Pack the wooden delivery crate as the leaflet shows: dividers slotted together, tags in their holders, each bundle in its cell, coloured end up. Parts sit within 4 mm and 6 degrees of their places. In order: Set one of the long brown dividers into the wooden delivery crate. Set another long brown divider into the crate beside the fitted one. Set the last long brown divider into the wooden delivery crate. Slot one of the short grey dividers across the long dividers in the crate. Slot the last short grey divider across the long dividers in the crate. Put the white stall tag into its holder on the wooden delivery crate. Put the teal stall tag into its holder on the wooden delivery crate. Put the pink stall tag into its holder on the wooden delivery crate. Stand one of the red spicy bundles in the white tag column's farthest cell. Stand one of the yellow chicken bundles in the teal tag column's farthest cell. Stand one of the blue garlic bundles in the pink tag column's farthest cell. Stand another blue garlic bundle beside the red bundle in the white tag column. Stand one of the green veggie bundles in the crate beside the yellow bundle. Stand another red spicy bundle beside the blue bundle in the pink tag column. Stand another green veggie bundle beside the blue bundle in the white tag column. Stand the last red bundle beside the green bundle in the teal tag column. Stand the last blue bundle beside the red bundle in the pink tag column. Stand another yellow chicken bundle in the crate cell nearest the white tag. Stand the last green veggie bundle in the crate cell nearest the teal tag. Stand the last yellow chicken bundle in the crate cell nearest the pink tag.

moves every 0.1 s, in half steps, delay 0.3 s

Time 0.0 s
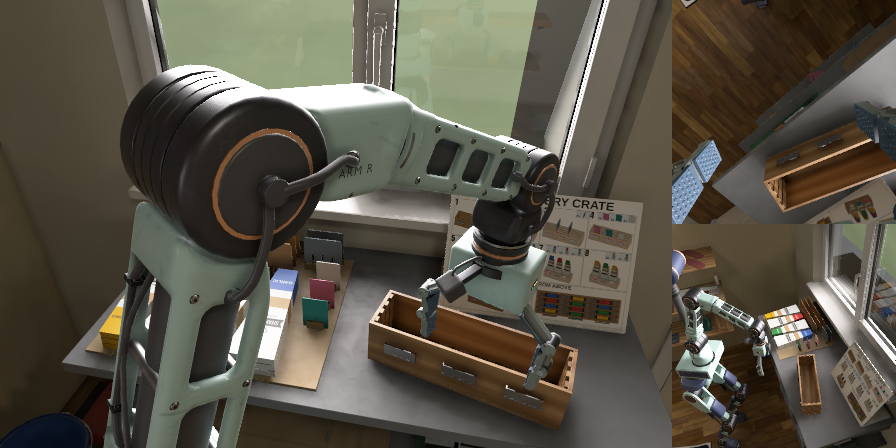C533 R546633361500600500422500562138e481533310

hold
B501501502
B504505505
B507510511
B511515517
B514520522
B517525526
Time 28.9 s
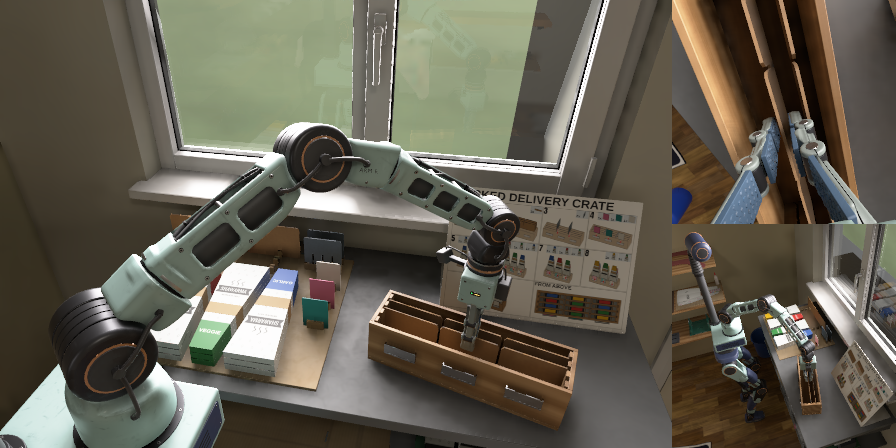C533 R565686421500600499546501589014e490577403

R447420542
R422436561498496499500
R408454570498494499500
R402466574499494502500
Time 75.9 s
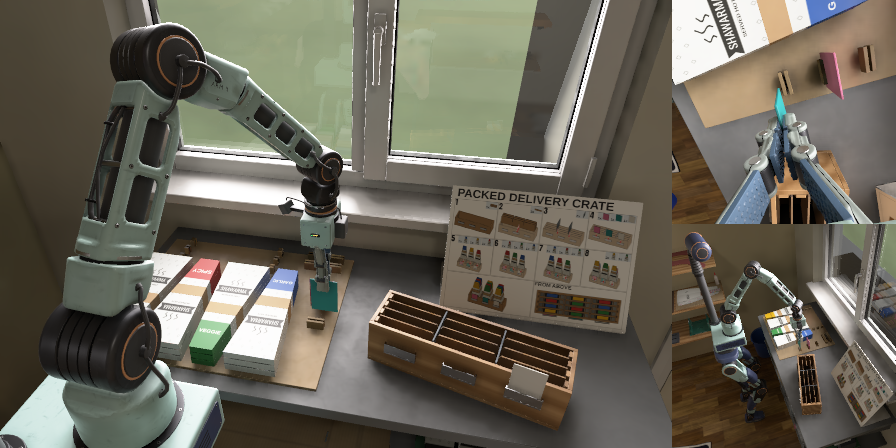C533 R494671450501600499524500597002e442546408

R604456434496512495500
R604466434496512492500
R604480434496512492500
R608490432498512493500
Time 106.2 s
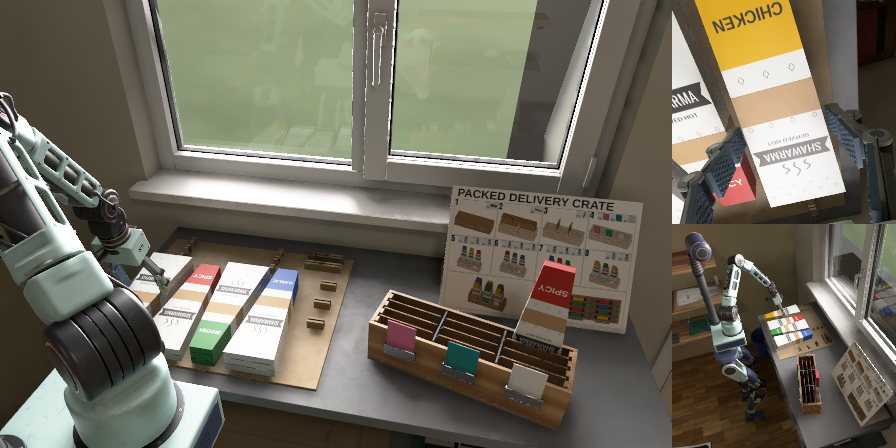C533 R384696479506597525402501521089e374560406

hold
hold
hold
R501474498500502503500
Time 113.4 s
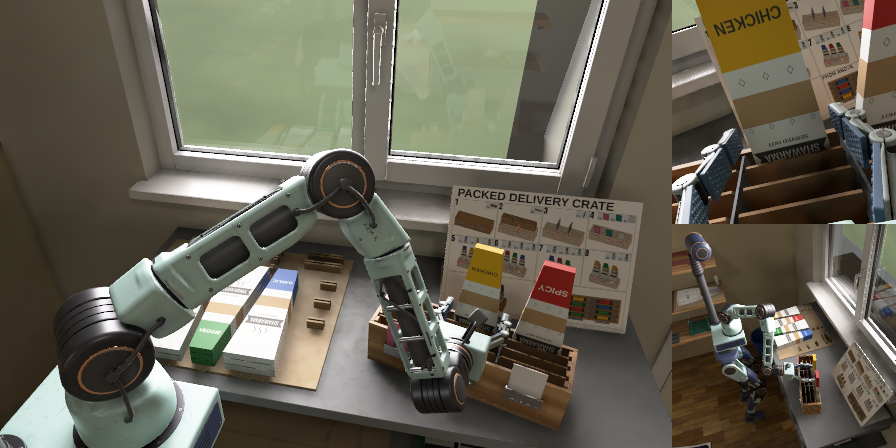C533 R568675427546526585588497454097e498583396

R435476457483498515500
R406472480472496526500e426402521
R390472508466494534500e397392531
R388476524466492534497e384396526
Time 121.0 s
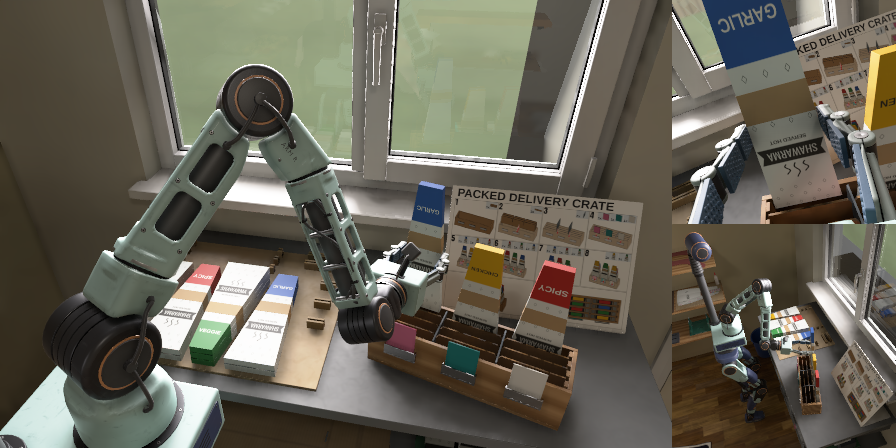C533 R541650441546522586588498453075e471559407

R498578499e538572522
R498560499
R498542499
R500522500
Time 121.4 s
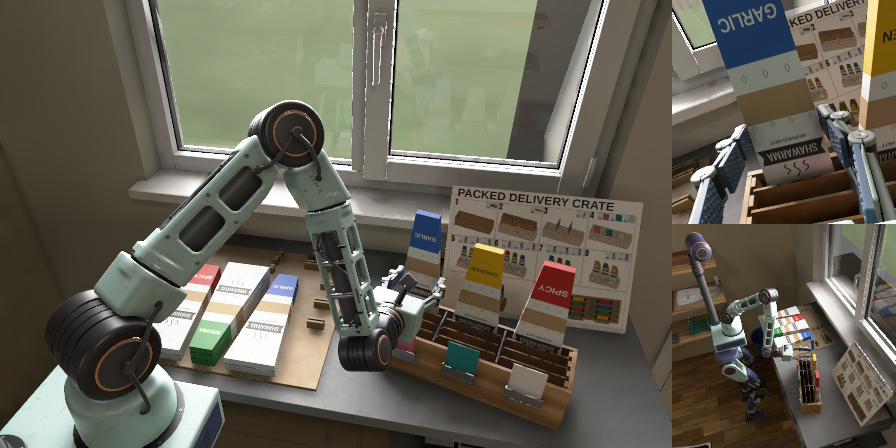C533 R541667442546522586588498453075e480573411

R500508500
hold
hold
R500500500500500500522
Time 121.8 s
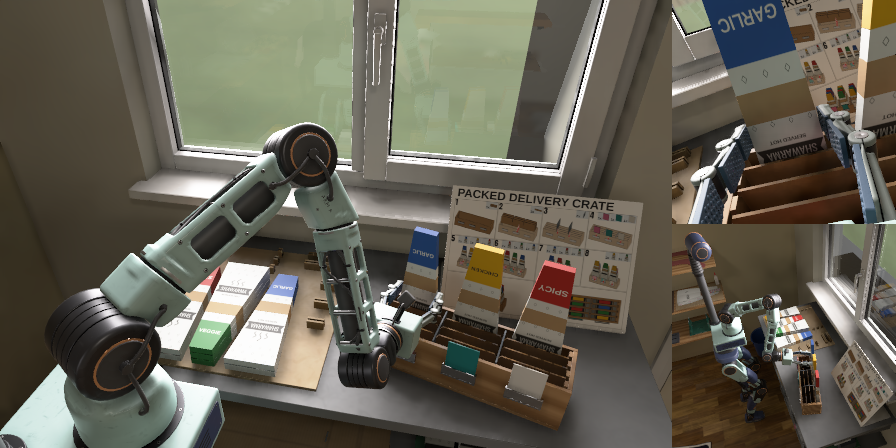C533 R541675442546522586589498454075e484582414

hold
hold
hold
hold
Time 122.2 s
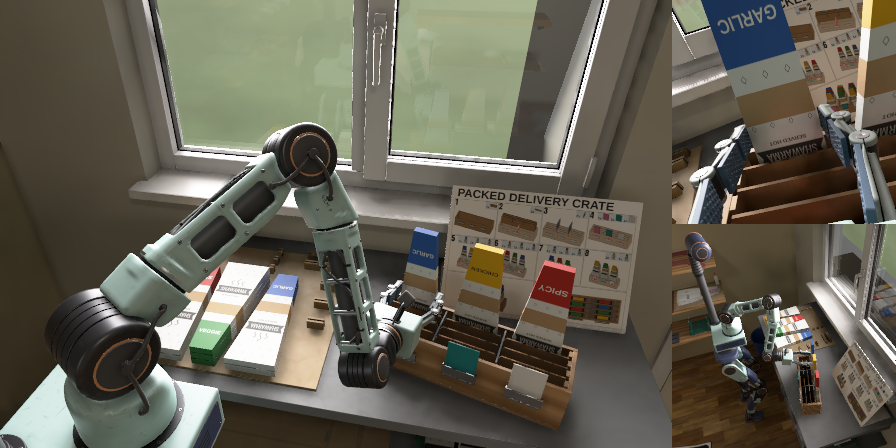C533 R541675442546522586589498454080e484582414

hold
hold
hold
hold
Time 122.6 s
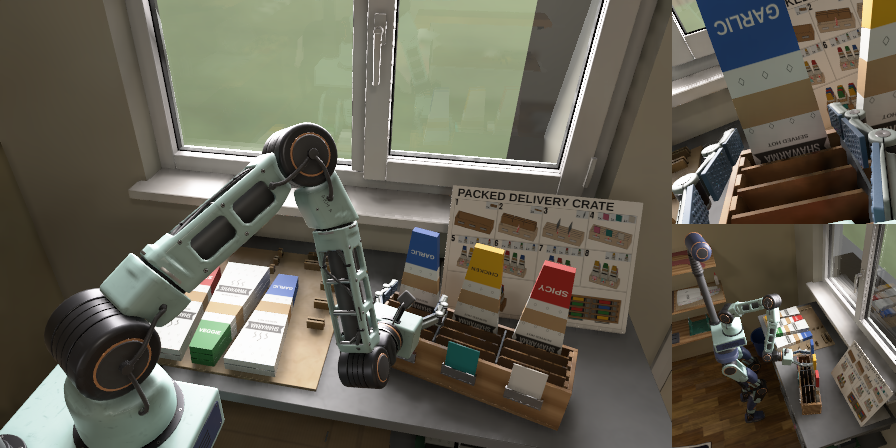C533 R541675442546522586589498454097e484582414

hold
R486494476
R470486454496500505500
R449478458482496519500e461436495
R426476478468492531500e416396498
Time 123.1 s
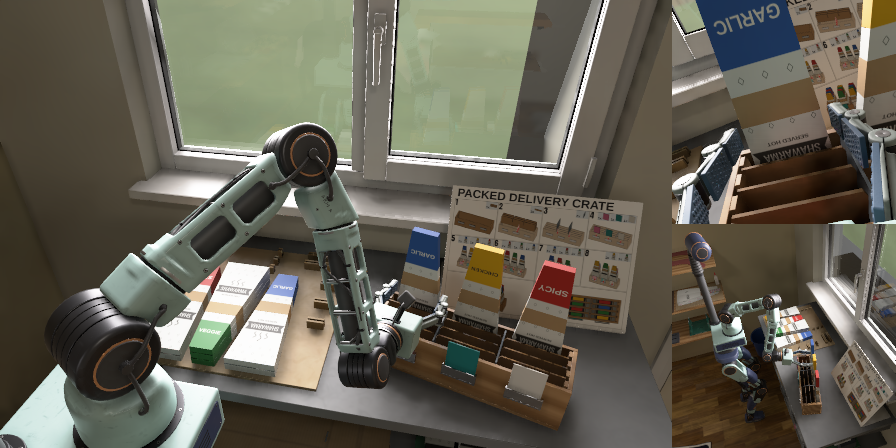C533 R541675441546522586589498454097e484582414

R410478498461490538500e385376489
R405482515459490539497e374382476
R404486526459488537500e375396466
R400490531457484532500e382414459
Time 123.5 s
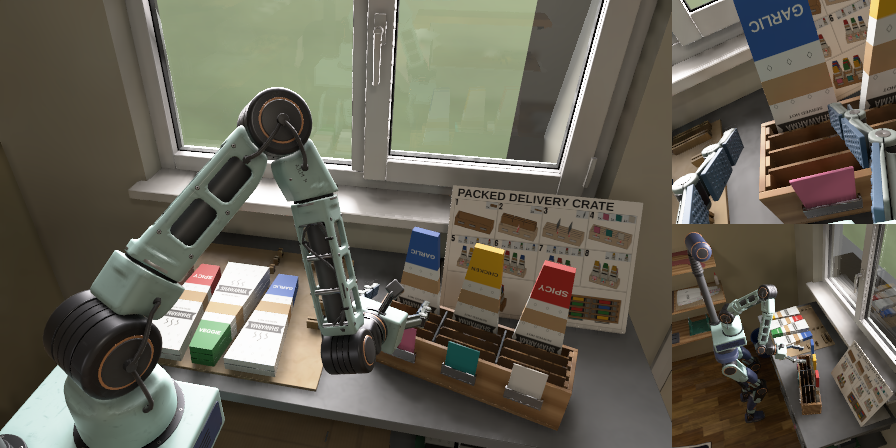C533 R528670434538543582590505456097e476569412

R400496534454482527500
R399498538452480523500
R401502540451480518500
R405506540451480515497e422498516
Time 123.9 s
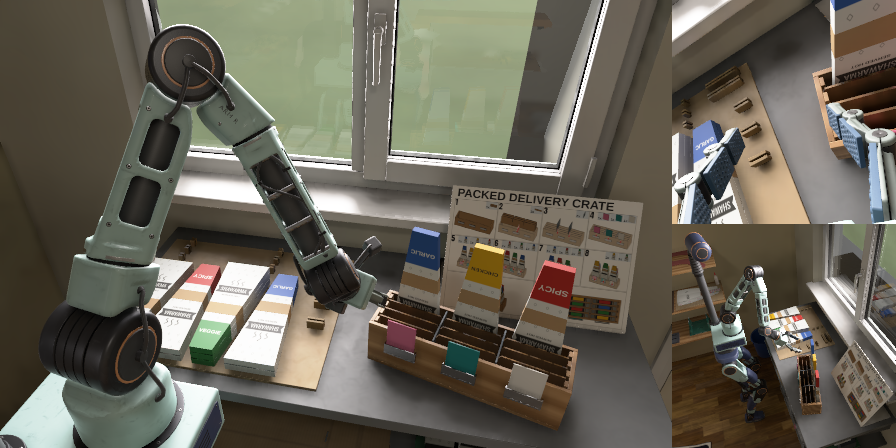C533 R507668440515572567590517461094e450547406

R405512540449480511500e418520547
R408520537447482507497e413540567
R413526534446484504500e411558578
R420534529444484500500
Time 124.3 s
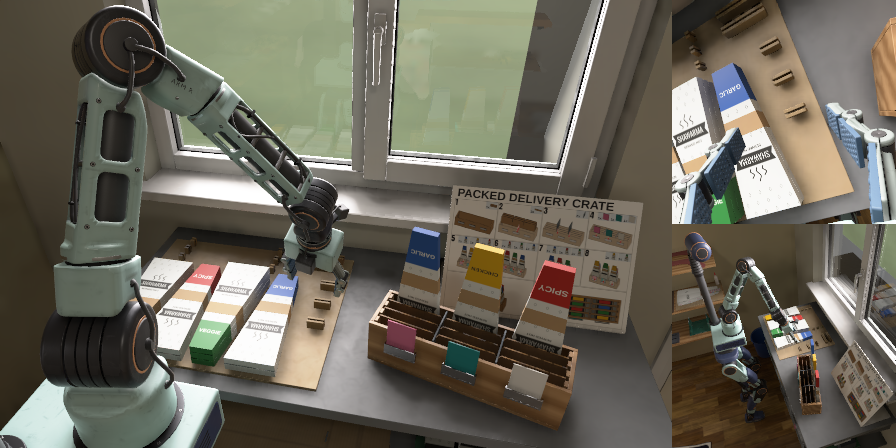C533 R485669448496593537593517468091e432541402

R429544523444486497500
R442554516450488496500
R465556509467494497500
R489548501487498500500
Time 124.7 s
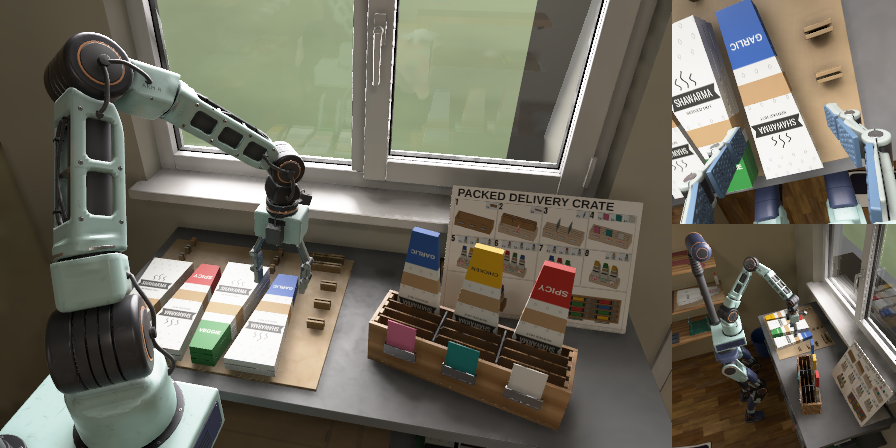C533 R467675456493600496597506475090e413552418

R498528499
R500510500502500501500
hold
R502498501500500500500
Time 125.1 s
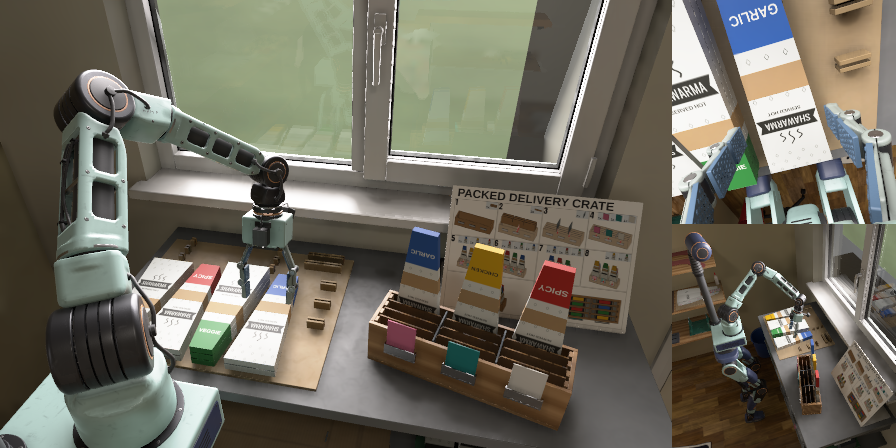C533 R461685457495597474598500478090e406569431

hold
R500500500
R500504500
R498520499
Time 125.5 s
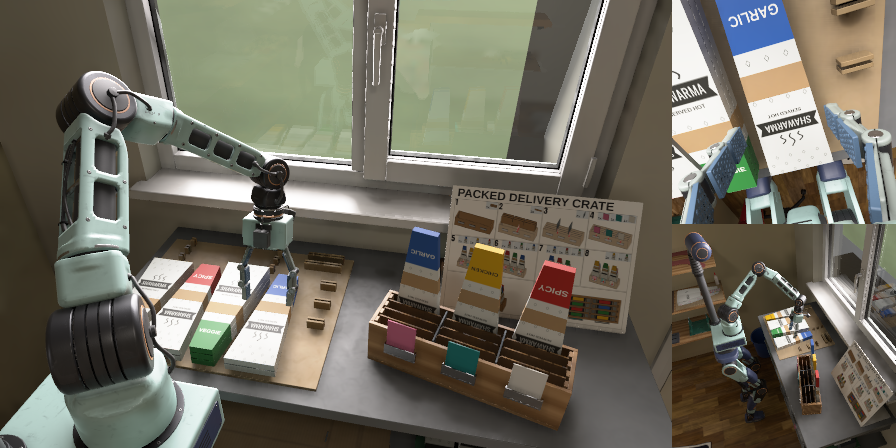C533 R461686458495597475598500479090e406570432

R498536496
R498544496
R501544498
R500542500
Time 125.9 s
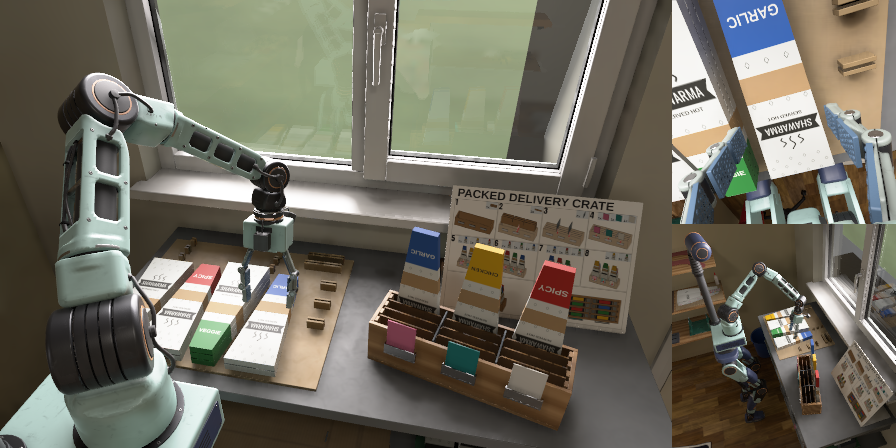C533 R461689458495597475598500478090e406571432

R500536500
R500520500
hold
hold
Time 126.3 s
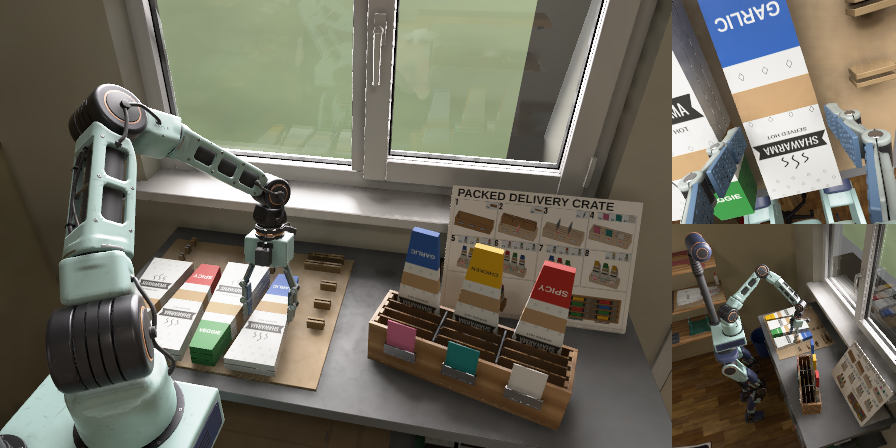C533 R461698457495597474598500479090e408576436

R500498500502500501482
hold
R500500500
hold
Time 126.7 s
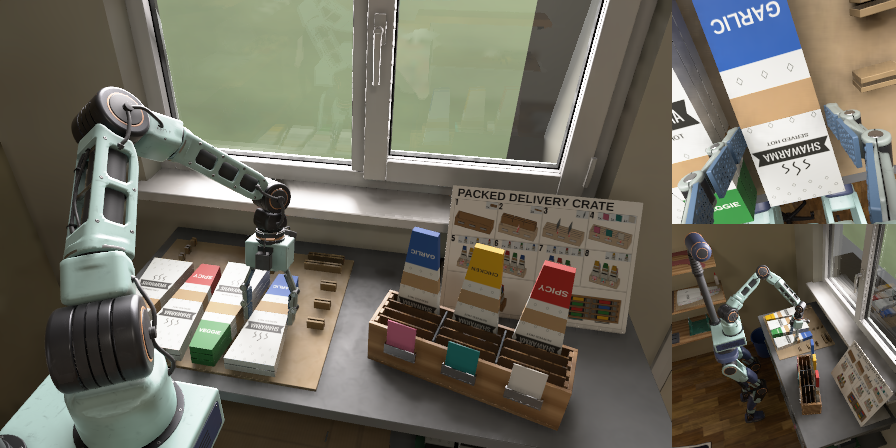C533 R461700457495597475598500479090e408577437

hold
hold
hold
hold
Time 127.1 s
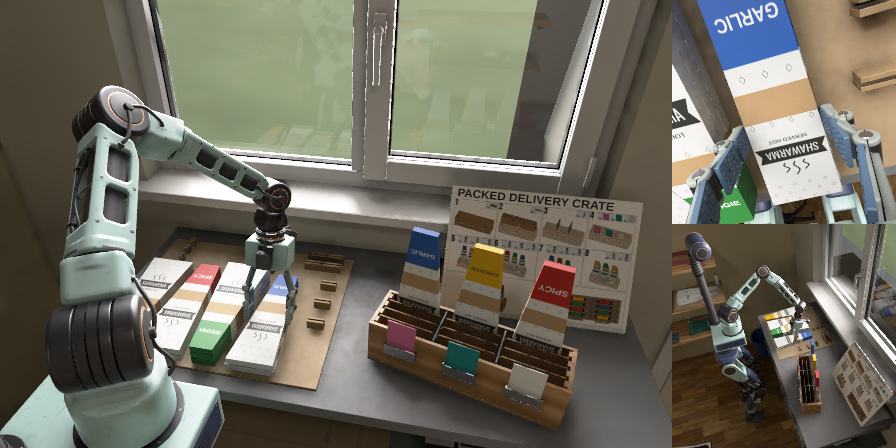C533 R461699457494597475598500478078e408577436

R500472500
R504442498501500498496
R519414489510500497500
R538404474517500498500
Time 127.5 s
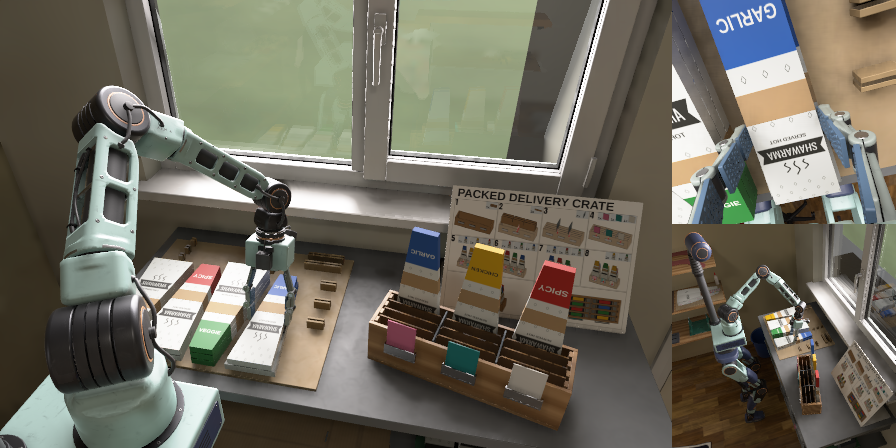C533 R461699457494597475598500478075e408577436

R560408458524500498500
R578424449525500497500e539420434
R586434445528502496500e547428430
R590438443529502495500
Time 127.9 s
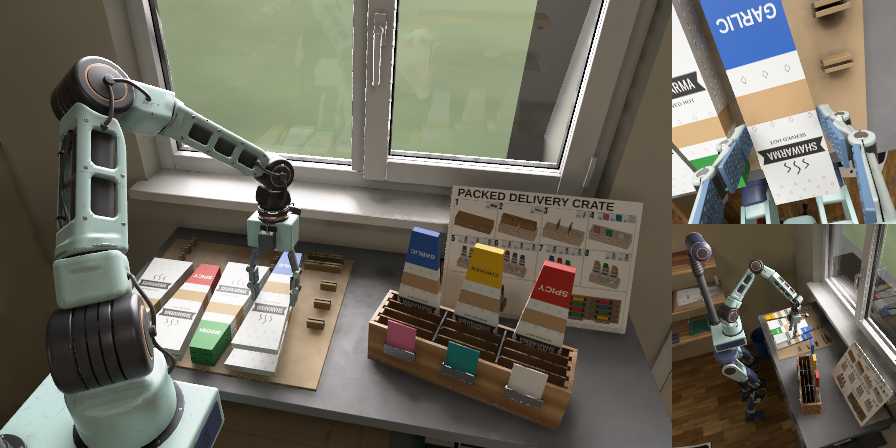C533 R467680453496599485598501479074e408563427

R593442443531502493500
R593444443533504493500
R594446444533506493500
R597444444532506492500
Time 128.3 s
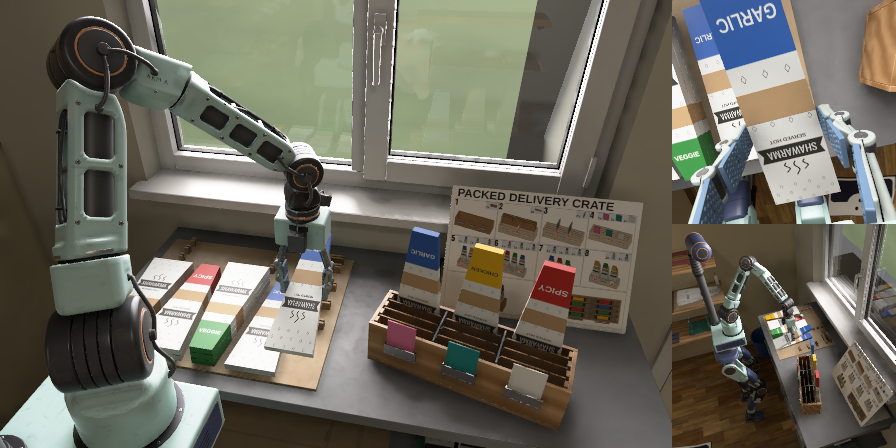C533 R485666440499600508598503478074e419546411

R596448448532506492500
R598450449533508490500
R600452449534510489500
R600454449535510487500
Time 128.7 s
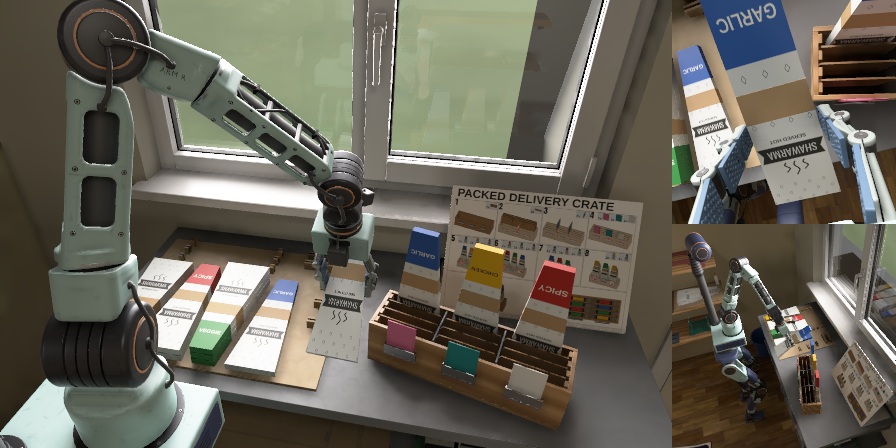C533 R506654428505594533597503475074e432536392

R602458450535508487500
R604462451534508486500
R611466452534510486500
R608470455534512486500e593540504
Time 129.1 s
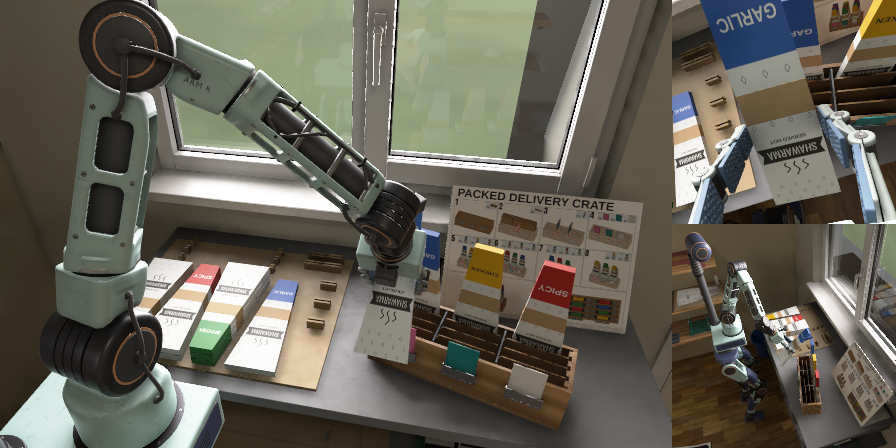C533 R527644416516582556595502470074e444535384

R610476456535512484500
R613482459533512483500
R616490461533512483500
R616500468533512483500
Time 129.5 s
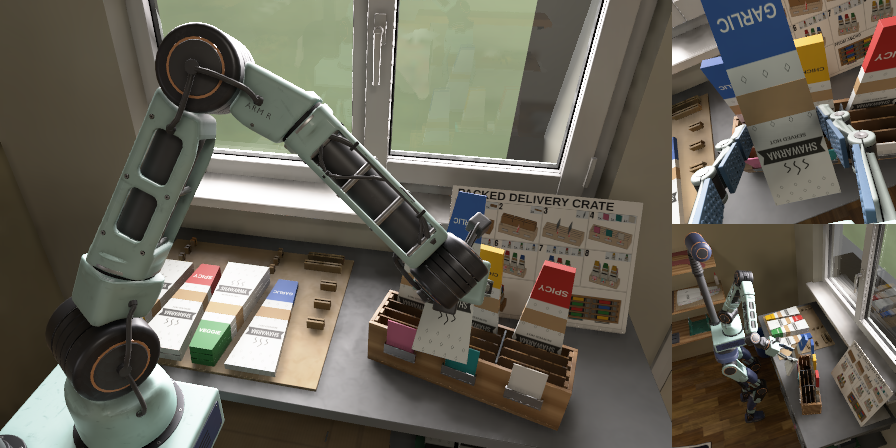C533 R551637406528563572593500464074e463542385

R612516483533512483500
R601530500529510485500e583586478
R568538517519508489500
R534536529
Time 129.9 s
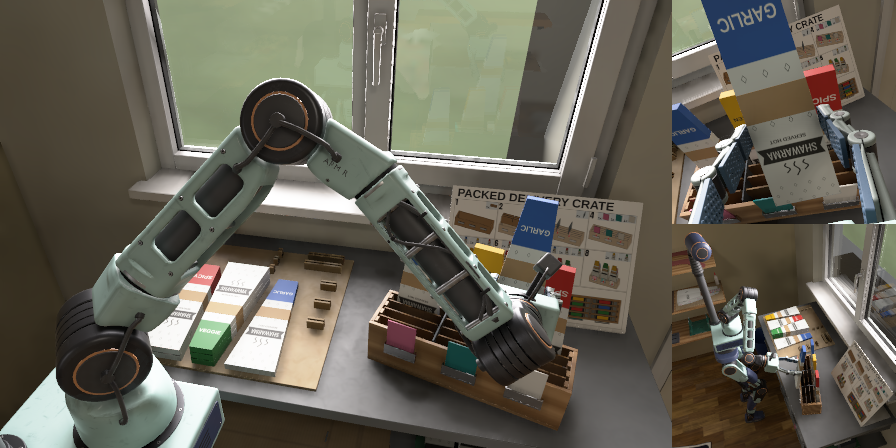C533 R576635398540539583590498457074e484555379

R510520520
hold
hold
R498500503502500501500
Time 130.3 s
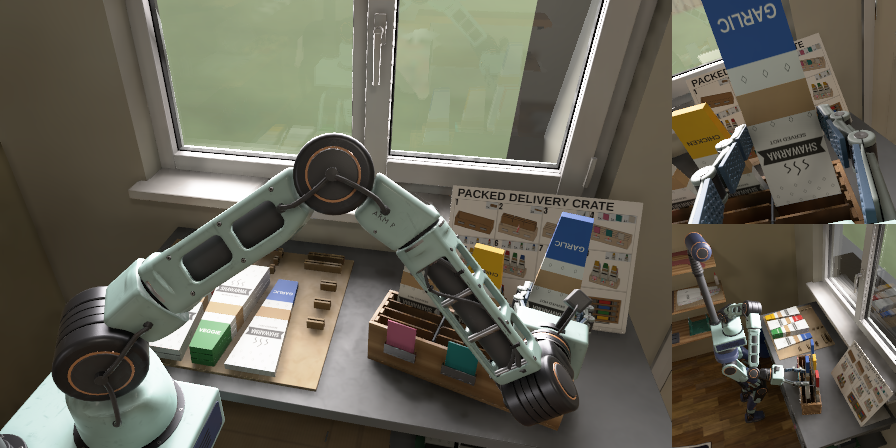C533 R589642401545526585589497454074e497570376

hold
R502502504
R509506517501498498500
R515512532504498498500
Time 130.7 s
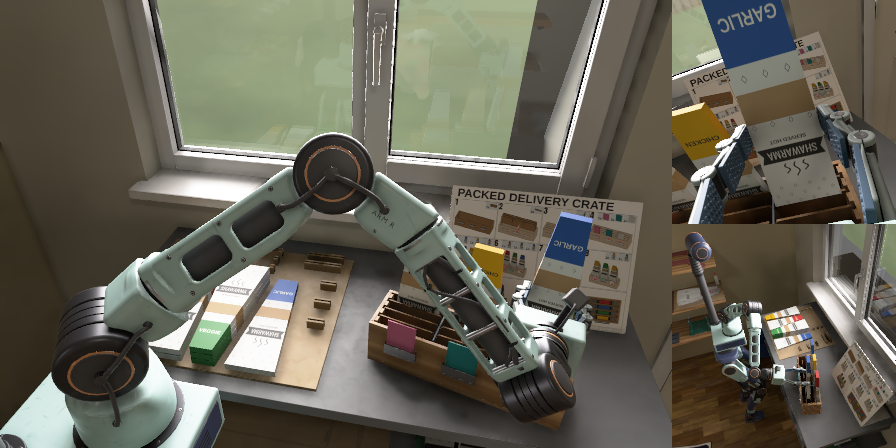C533 R589643401546526585588498453074e497570377

R515524527504500498500
R507536513
R500546503
R500554500e518536503
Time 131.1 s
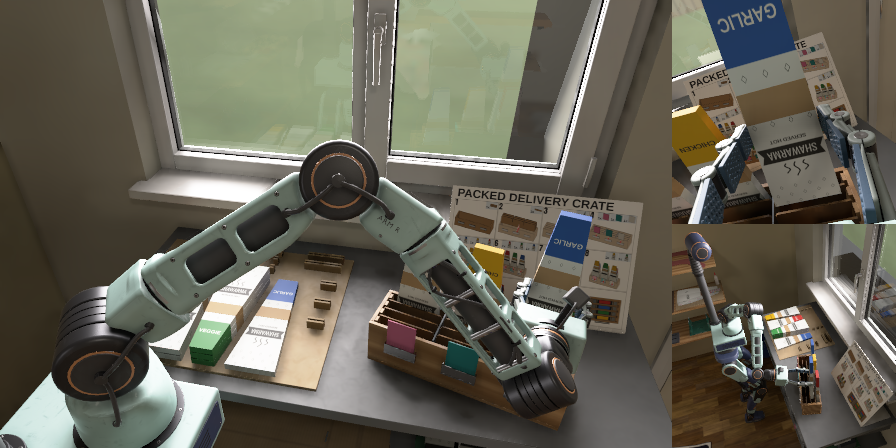C533 R591645406545525586589498454074e499572377

R500568500e523550503
R500582500e526558500
R500582500
R498570499
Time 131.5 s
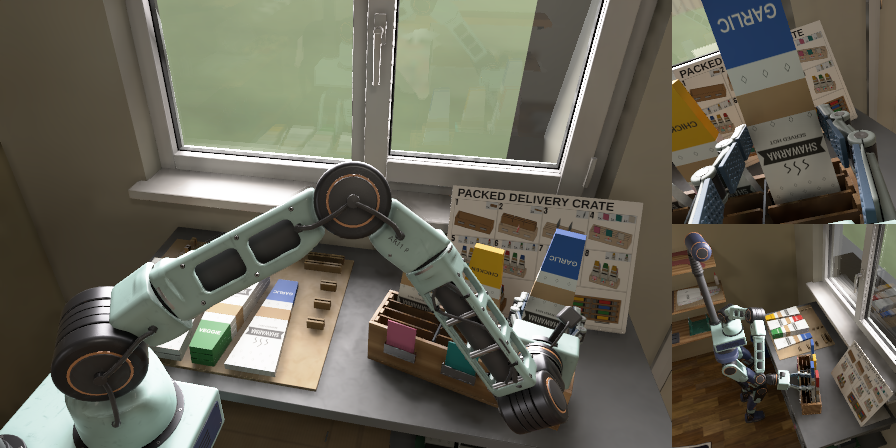C533 R592656407545524586589498454074e502579378

R498548499
R500530500
R500514500
hold
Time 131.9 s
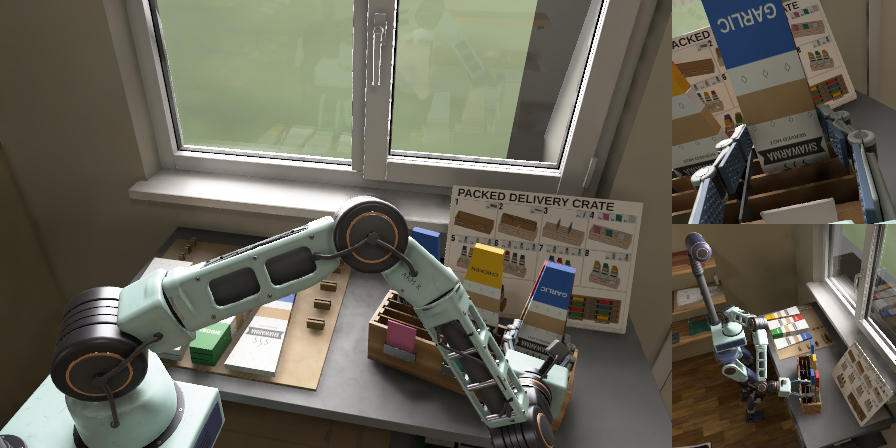C533 R592672407545524586589498454074e508591377

hold
R500500500
R500502500500500500523
hold
hold
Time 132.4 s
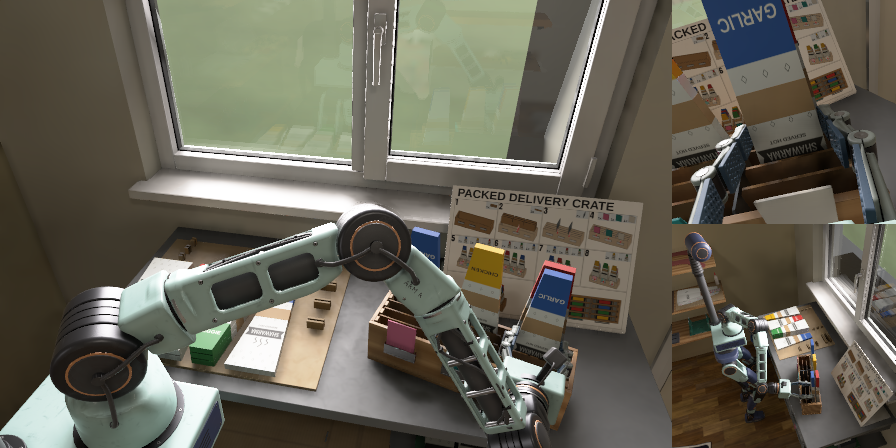C533 R592675407545524586589498454074e508594376

hold
hold
hold
hold
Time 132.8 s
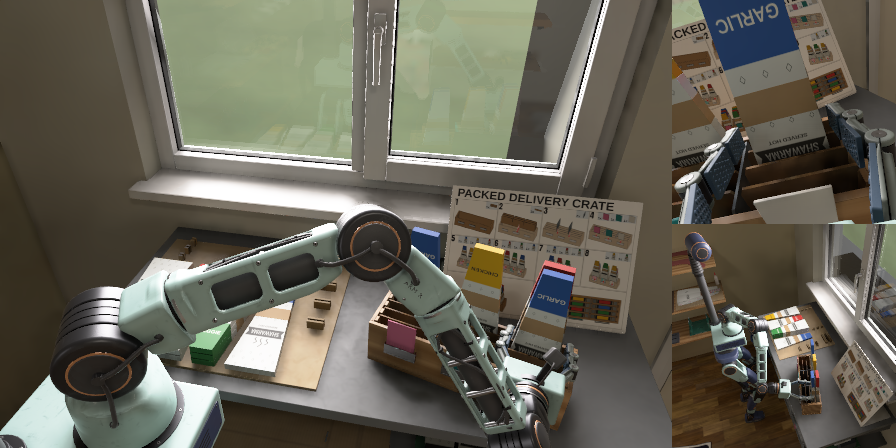C533 R592675407545524586589498454098e509594376

hold
R487492477
R469482455500496497500
R443466456494486488500e493472492
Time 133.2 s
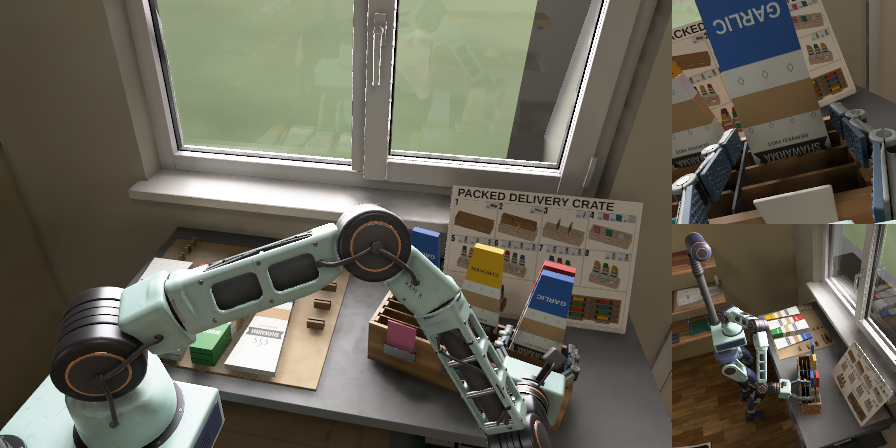C533 R592675407545524586589498454097e509594376

R420456473487474477500e485462506
R403454501484466472500e479456517
R402456518485462471500e475456526
R400460531485458468500e472456529
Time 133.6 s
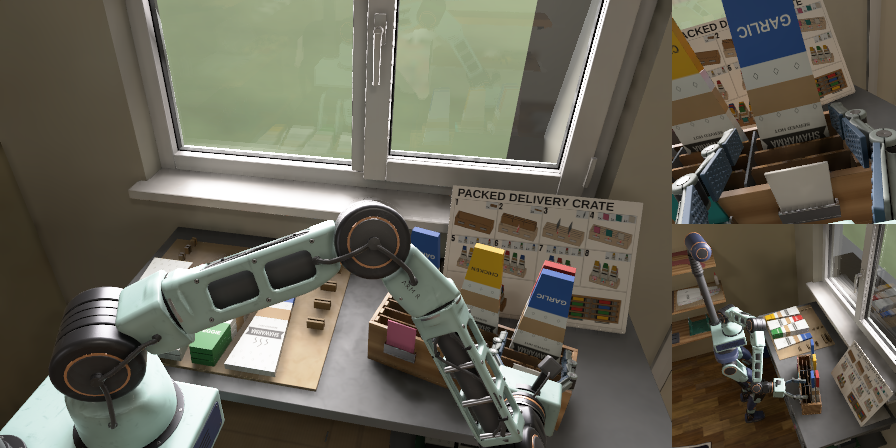C533 R585672399543524587590494458097e508590374

R402466538485458468500e469448517
R404472542485458468500e467448517
R406476543485456468497
R406482546485454468500
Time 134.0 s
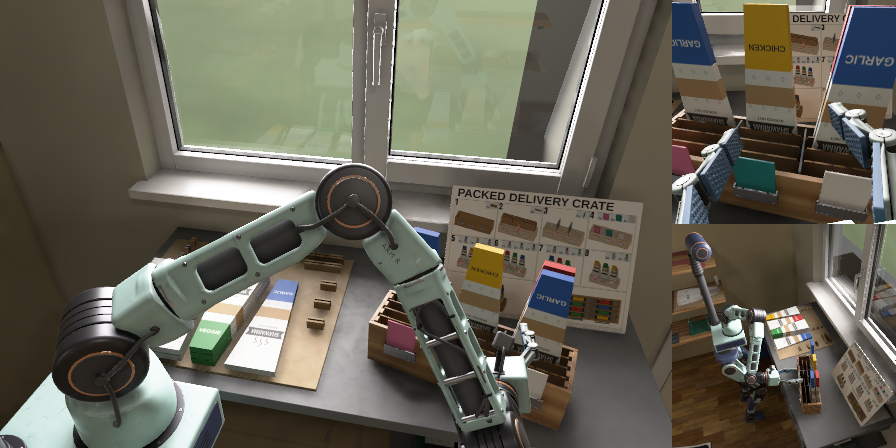C533 R564662402525528593594469484097e502580380

R406486546485456468500
R406490546486454466500e450462545
R409492546486454466500e447466545
R409496548486454466500
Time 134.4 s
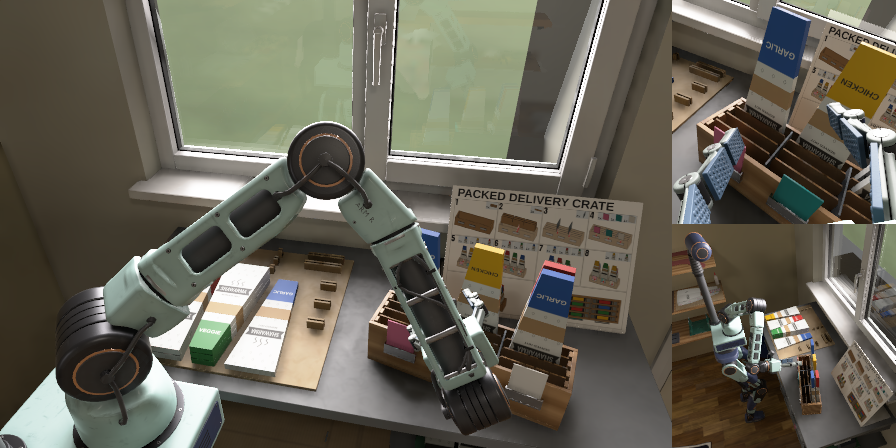C533 R544657411505536593583447516094e494569385

R412498548487456467500
R410500547487454467500
R412504545487456467500
R412506545489456466500e420460524
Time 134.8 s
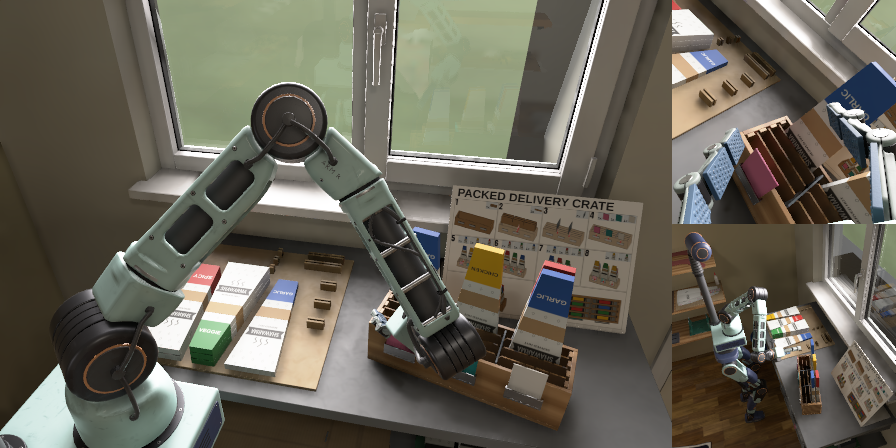C533 R524655421486547587558432546094e482560394

R412506545489456466497e416462521
R414508542489456466500e414460509
R413510544490456464500e414460499
R414512542490458464500
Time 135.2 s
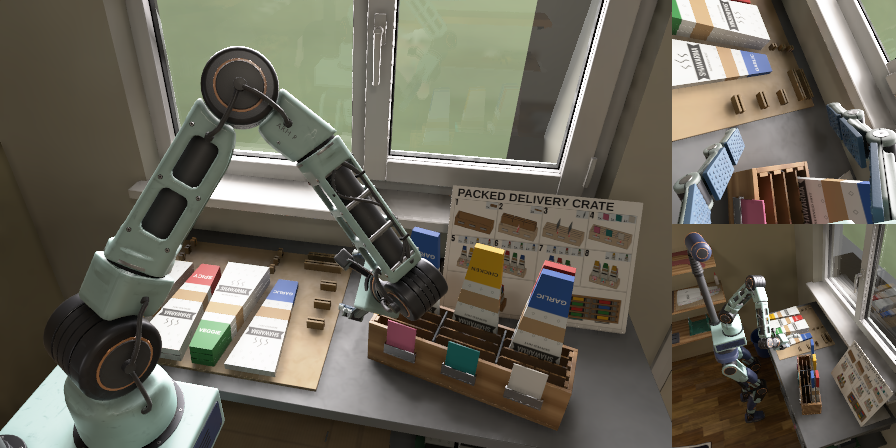C533 R505656432473560575520427566094e466551400

R413512544490458464500
R414514542489460466500
R414516542490460464500
R414516542493460464500
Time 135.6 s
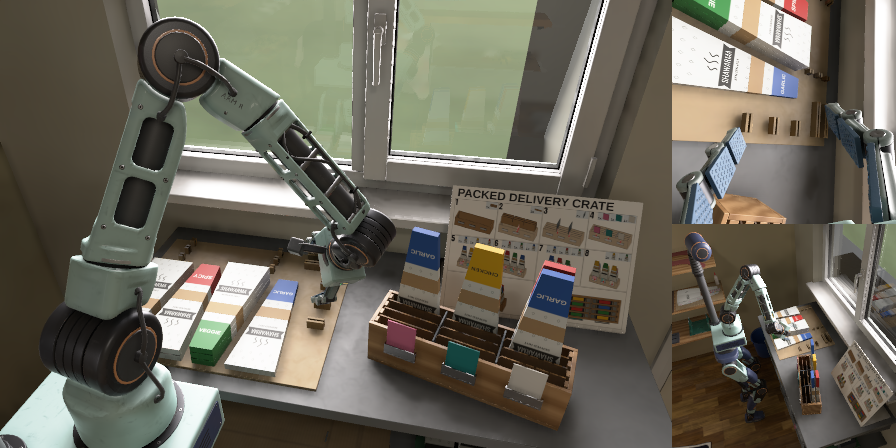C533 R486658442469574560478433571091e447542400

R413518541493460464500
R414522539491460463500e441492487
R413524541491460463500e438498498
R415528538491462463500
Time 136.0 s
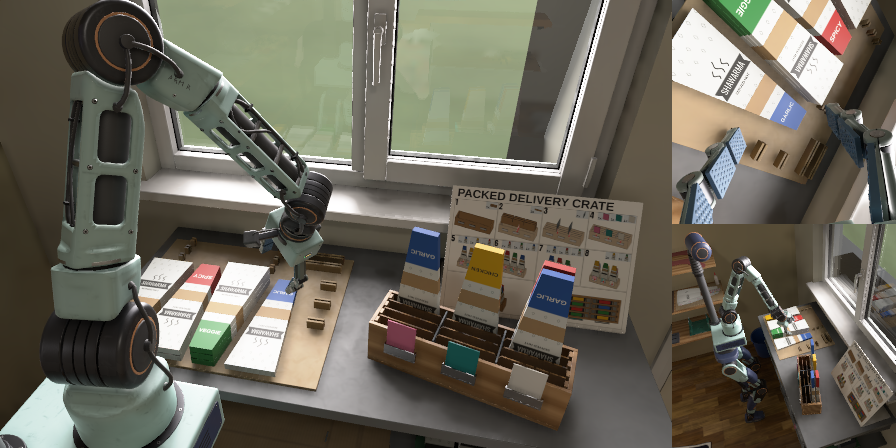C533 R467662451475586545441450563091e432536394

R419534536491462463500
R427546532493462464500
R442556526493466467500
R463558515494476478500
